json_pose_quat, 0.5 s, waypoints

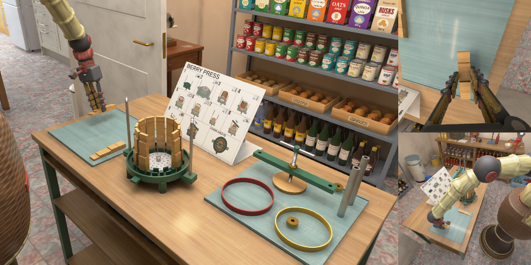R 462 561 81, 15 -13 -98, -59 79 -19, 28. Base. Camera 314 -773 678, 37 79 -48, 91 -40 4
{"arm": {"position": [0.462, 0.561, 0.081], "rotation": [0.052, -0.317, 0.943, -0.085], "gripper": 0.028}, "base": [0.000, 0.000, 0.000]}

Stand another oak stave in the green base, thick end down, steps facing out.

{"arm": {"position": [0.445, 0.492, 0.113], "rotation": [-0.036, -0.532, 0.784, -0.317], "gripper": 0.018}}
